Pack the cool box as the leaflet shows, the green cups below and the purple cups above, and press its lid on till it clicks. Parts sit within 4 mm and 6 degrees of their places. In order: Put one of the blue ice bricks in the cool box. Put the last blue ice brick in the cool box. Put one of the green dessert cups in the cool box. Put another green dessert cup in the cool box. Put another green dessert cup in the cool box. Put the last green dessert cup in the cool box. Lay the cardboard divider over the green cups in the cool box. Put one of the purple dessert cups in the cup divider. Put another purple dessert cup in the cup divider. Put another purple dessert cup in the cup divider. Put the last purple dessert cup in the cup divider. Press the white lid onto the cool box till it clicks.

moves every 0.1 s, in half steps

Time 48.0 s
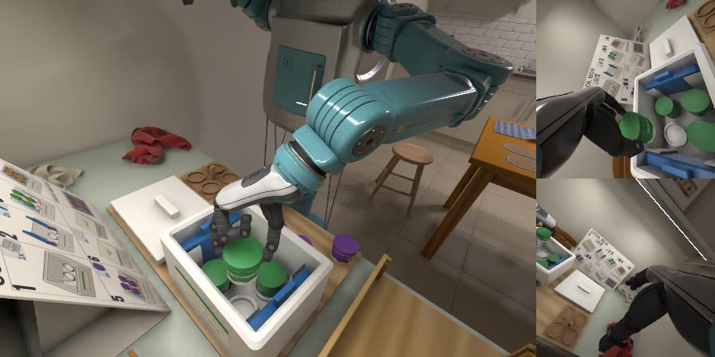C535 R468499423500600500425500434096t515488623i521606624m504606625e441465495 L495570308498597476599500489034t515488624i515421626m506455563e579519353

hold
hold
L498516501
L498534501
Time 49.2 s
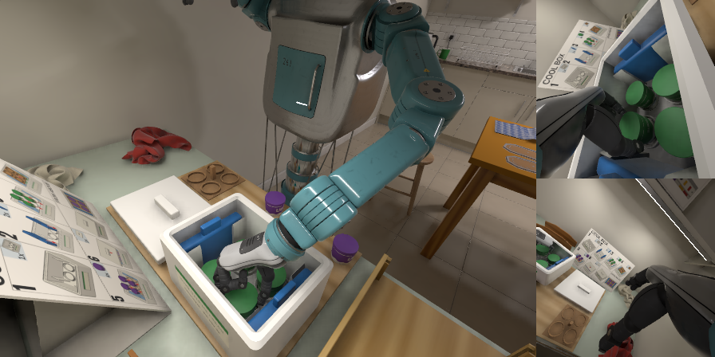C535 R468499423500600500425500434096t515488623i521606624m504606625e441465495 L495602308498597476599500489034t515488625i515421626m506455563e571533358

L500514500
hold
Lt502485498
hold
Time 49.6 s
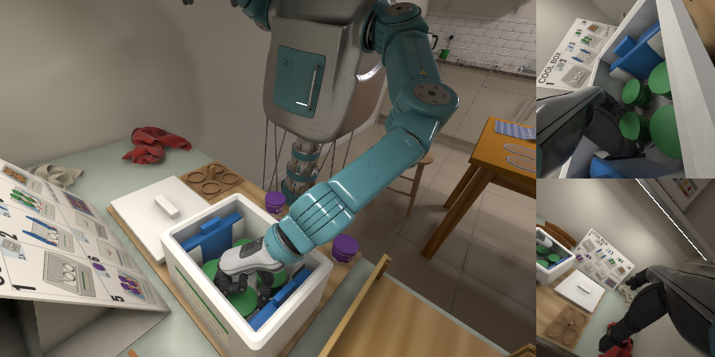C535 R468499423500600500425500434096t515488623i521606624m504606625e441465495 L495604308497597476599500489034t515488624i515421626m506455563e570534358

hold
L502500499t500493499i500507499
L500502500t499500500i500501500
L500502500t499501500i500499500
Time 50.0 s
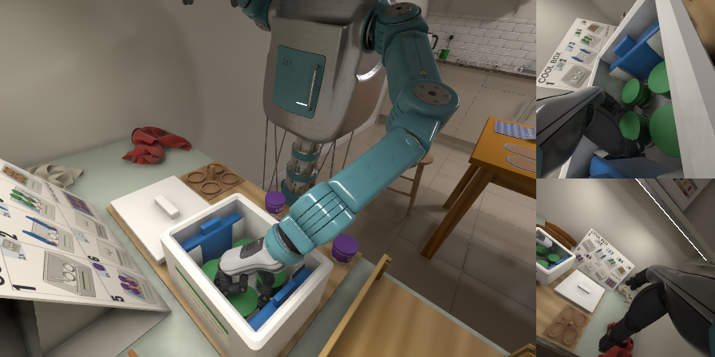C535 R468499423500600500425500434096t515488623i521606624m504606625e441465495 L495604308498597476599500489036t516488624i515420625m506455563e570534358

Lt499501500i500499500
Lt500502500i501498500
Lt500503500i500497500
Lt500506500i500494500m500501504
L500498500t500503500m500502507
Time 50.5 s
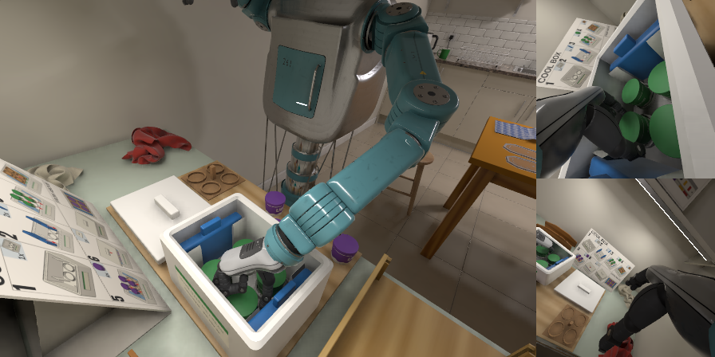C535 R468499423500600500425500434096t515488623i521606624m504606625e441465495 L495604308498597476599500489042t515493624i515416626m506456564e570534358

L500486500m500502507
L500470500m500500506
L500442500m500499504
L499420503503498501500m500499503
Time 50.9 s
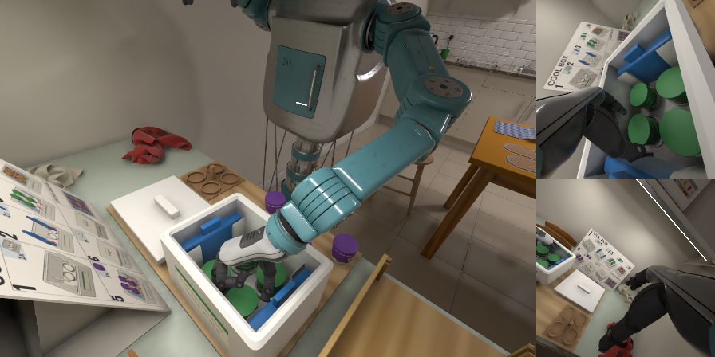C535 R468499423500600500425500434096t515488623i521606624m504606625e441465495 L495595308497597476599500489044t515494624i515413626m506457573e573531357

L493412519503490501500
L488420542504482501500
L481436571507478502500
L475454592508476504500e527468493
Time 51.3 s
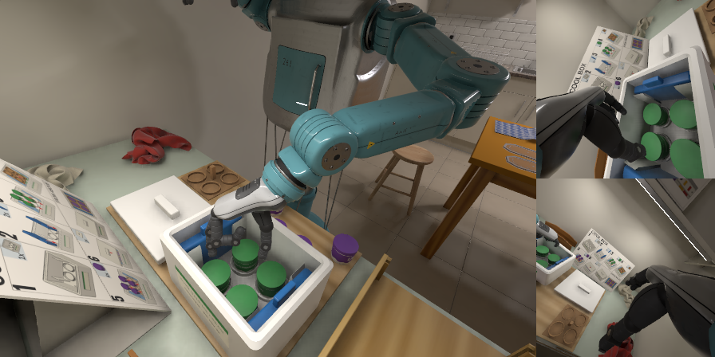C535 R468499423500600500425500434096t515488623i521606624m504606625e441465495 L492580318499598478600501502044t515494624i515413626m506456574e581522354

L471470606508474504500
L470478608509474501500
L470486608509474501500
L468488609508474504500
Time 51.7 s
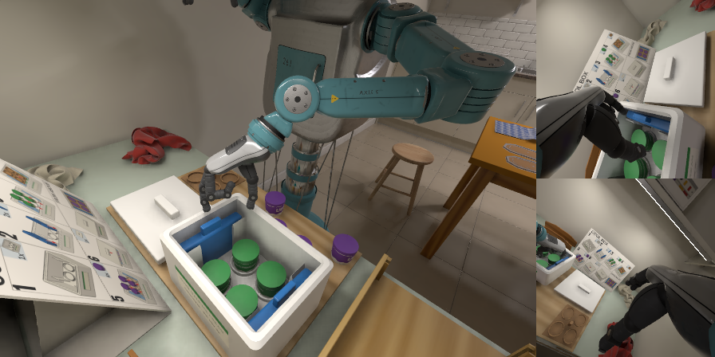C535 R468499423500600500425500434096t515488623i521606624m504606625e441465495 L485576341501599483598502520044t515494624i515413626m506456574e581520354

L468492611508474504500
L470492608507474502500
L470492608507474502500e440514509
L470496608507474502500e433514513
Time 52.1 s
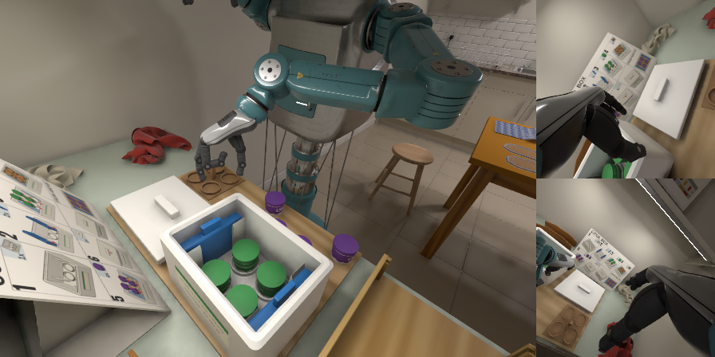C535 R468499423500600500425500434096t515488623i521606624m504606625e441465495 L479575364502599488592503538044t515494624i515413626m506456574e572524355

L470498608507476502500e424520520
L470498610507476502500e417524529
L470500610507474502500e412522534
L470502610507474502500
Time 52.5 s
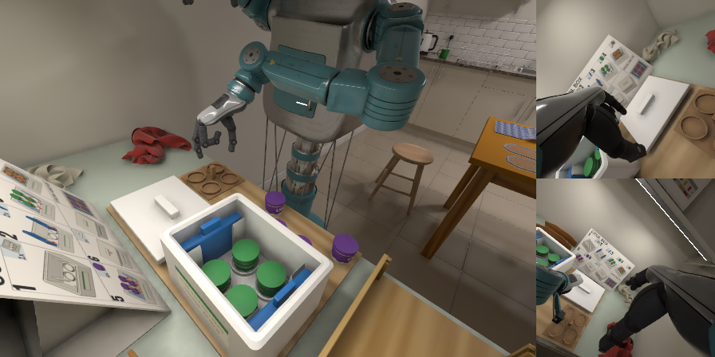C535 R468499423500600500425500434096t515488623i521606624m504606625e441465495 L472574387502600493584502555044t515494624i515413626m506456574e555528360

L470504610507474502500
L470506608507476502500
L472512601507476502500
L476518590507478502500
